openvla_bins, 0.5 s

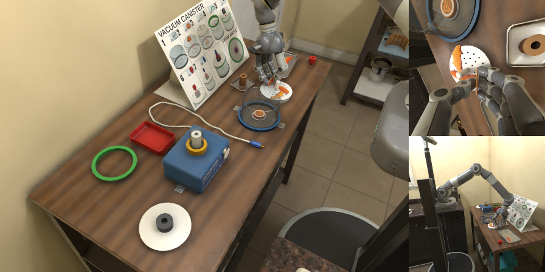R 265 -223 1207, 22 85 47, -56 -28 78, 0, tips 0 -12 175, 30 9 177, 0 10 177, -30 11 177. Base. Camera 776, 0 -68 -73

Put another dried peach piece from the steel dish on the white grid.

128 128 128 128 128 128 13 128 110 129 128 135 131 128 137 135 128 130 130 128 128 128
